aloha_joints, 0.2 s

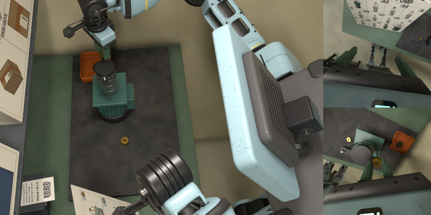R joints -7 121 40 79 -66 94 164, 504 -505 264, 0 0 -100, 43 -90 0, 25. L joints 161 23 -86 78 127 -116 65, 442 122 460, 0 0 -100, 0 -100 0, 110. Torso joints 373. Base. Camera 488 421 1337, -9 -54 -84, -98 22 -4
[2.818, 0.401, -1.505, 1.356, 2.210, -2.018, 1.130, 1.00, -0.118, 2.105, 0.692, 1.387, -1.149, 1.637, 2.858, 0.22, 0.373, 0.000, 0.000, 0.000]

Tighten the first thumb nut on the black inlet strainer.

[2.818, 0.402, -1.505, 1.356, 2.210, -2.018, 1.130, 1.00, -0.117, 2.105, 0.692, 1.388, -1.149, 1.638, 2.859, 0.32, 0.373, 0.000, 0.000, 0.000]
